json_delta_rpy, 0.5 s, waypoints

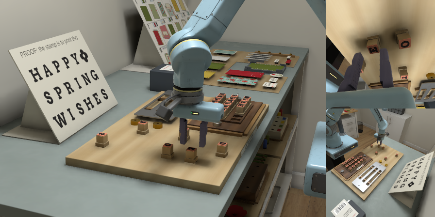R 440 292 893, 0 0 -100, 100 0 0, 32. Camera 135 1246 1287, 34 -89 -31, -93 -36 2

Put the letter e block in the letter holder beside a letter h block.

{"arm": {"position": {"x": -3.5, "y": -0.4, "z": -24.4}, "rotation": {"roll": 0.0, "pitch": -0.5, "yaw": 0.0}, "grip": 0.39}}
